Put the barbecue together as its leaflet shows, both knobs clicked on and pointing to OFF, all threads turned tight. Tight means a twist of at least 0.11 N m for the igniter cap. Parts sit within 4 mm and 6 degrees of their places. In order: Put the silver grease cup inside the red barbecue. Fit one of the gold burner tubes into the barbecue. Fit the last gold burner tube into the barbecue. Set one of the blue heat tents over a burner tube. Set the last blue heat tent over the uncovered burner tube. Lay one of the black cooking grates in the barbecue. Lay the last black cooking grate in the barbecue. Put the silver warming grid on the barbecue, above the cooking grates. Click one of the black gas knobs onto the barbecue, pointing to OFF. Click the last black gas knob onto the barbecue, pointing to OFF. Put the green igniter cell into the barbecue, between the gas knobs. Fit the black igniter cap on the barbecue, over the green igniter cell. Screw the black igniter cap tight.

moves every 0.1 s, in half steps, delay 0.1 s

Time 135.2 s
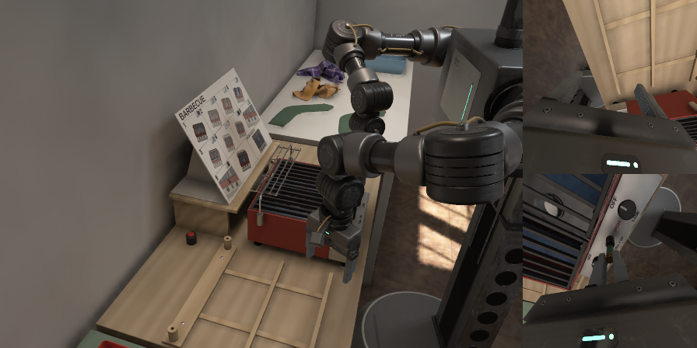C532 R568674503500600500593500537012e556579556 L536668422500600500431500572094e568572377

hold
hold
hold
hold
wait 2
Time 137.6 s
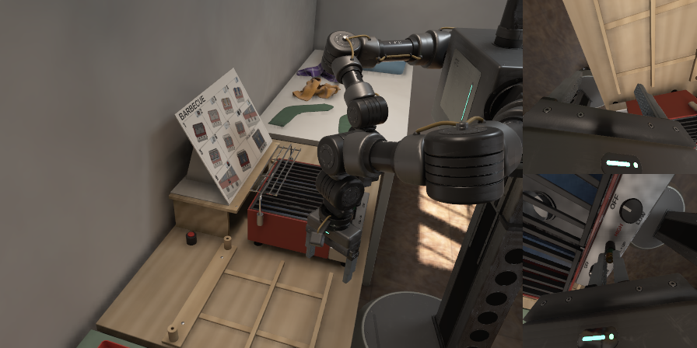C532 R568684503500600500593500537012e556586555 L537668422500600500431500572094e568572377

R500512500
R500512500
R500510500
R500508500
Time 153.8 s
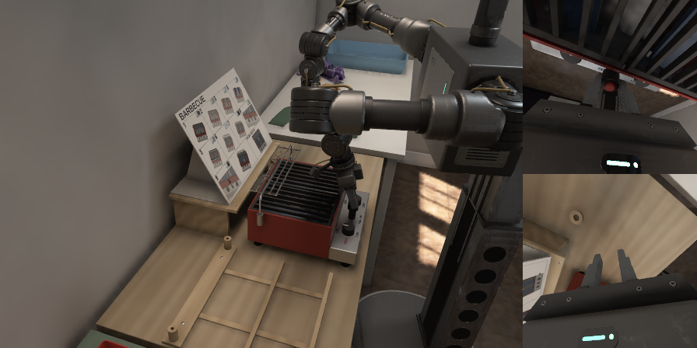C532 R542668607500600500592500540028e577572649 L569683503534594495515500599031e525589456

hold
hold
L500500500
hold
hold
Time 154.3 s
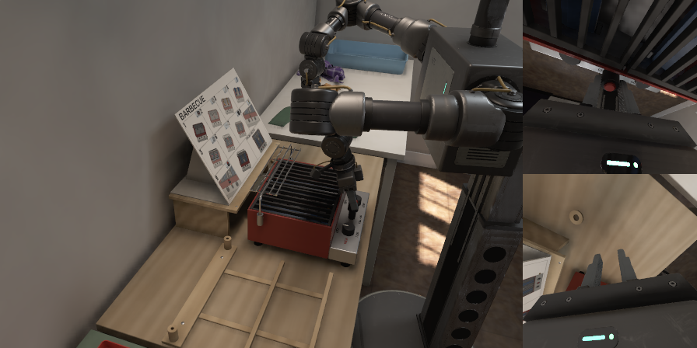C532 R542668607500600500592500540028e577572649 L569684503534594495515500599031e525589456

hold
L500500500500500500510
L500500500500500500509
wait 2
L500500500500498502500
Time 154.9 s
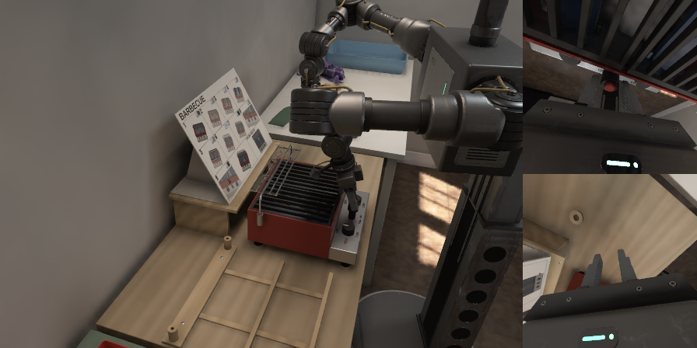C532 R542668607500600500592500540028e577572649 L569684503534594495515500599040e525589457

L500502500499494506500
L498502500499488514500
L498502500497476525500
L500502500498468535500
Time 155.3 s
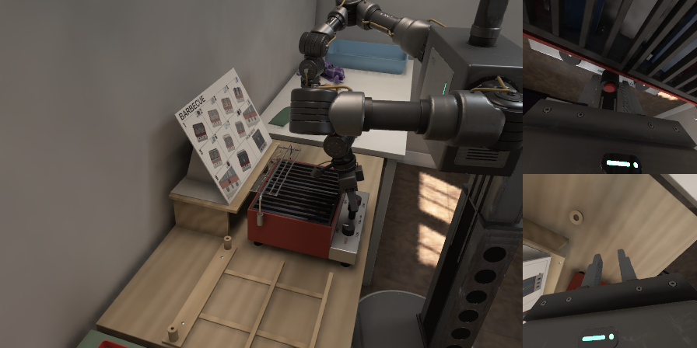C532 R542668607500600500592500540028e577572649 L569684503528596496509502600040e526588458

L500502500499464539500
L500502500500466535500
L500500500502474524500
L500500500503484514500
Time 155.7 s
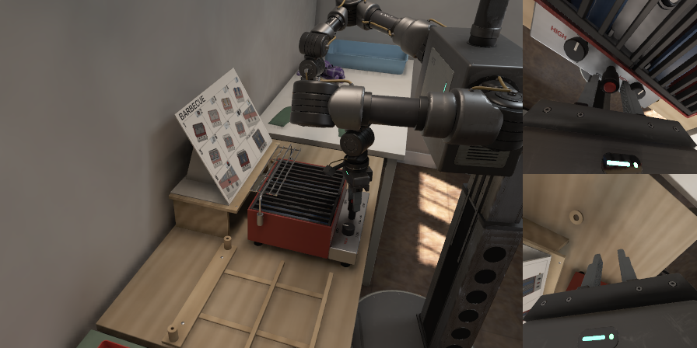C532 R542668607500600500592500540028e577572649 L569684503504600500485501599040e527587467

hold
hold
hold
hold
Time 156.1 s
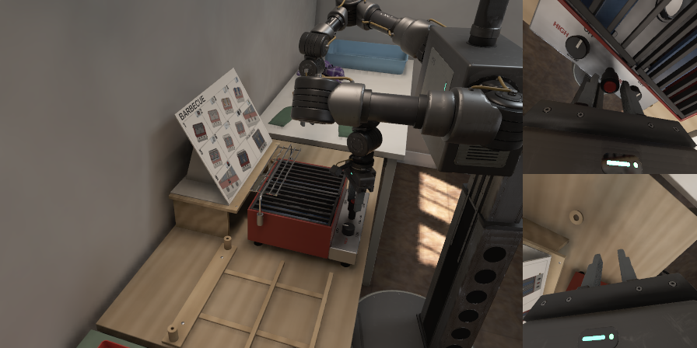C532 R542668607500600500592500540028e577572649 L569684503500600500480500598040e528587468

hold
L500500500500496502500
L500500500498472502500
L500500500498442500500
Re500502500 L500500500500416500500e500498500
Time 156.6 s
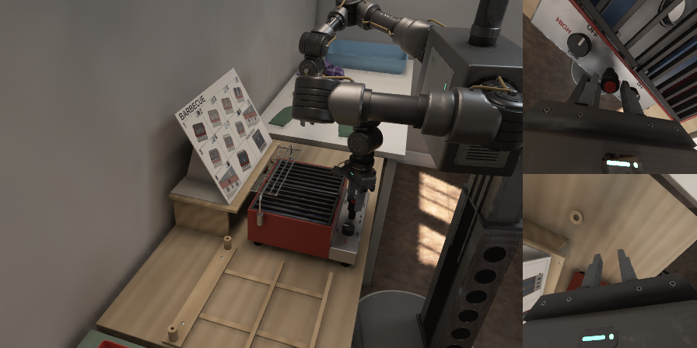C532 R542668607500600500592500540028e577572649 L569684503500600500462500592040e528587469

L500500498500404500500
L500500498500408500500
L500500500500422500500
L500500500500452500500
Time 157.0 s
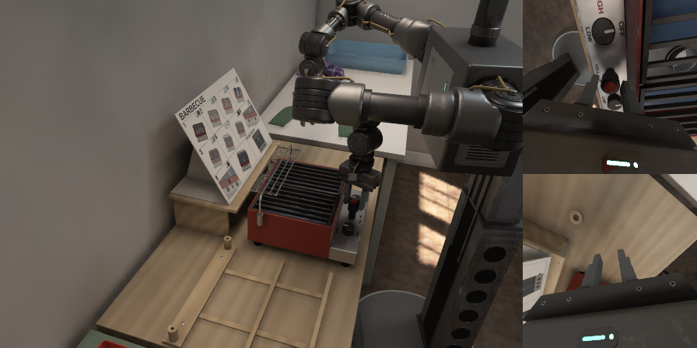C532 R542668607500600500592500540028e577572649 L568684503500600500415500553040e528587469

L500500500500480500500
hold
L502500500500500500480
hold
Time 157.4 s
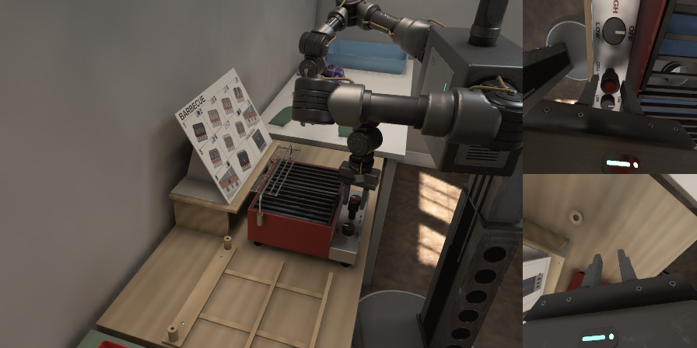C532 R542668607500600500592500540028e577572649 L568685503500600500411500546040e528588468

hold
hold
L502500500500506500500
L502500500500532500500
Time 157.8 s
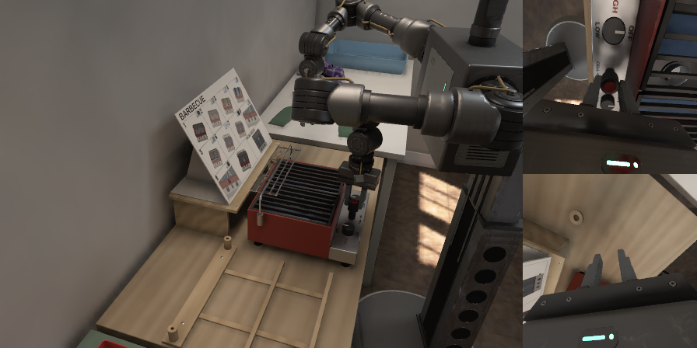C532 R542668607500600500592500540028e577572649 L568685503499600500412500547031e528588469

L502500500500564500500e500494502
L502500500500594500500
L502500500500612500500
L502500500500620500500
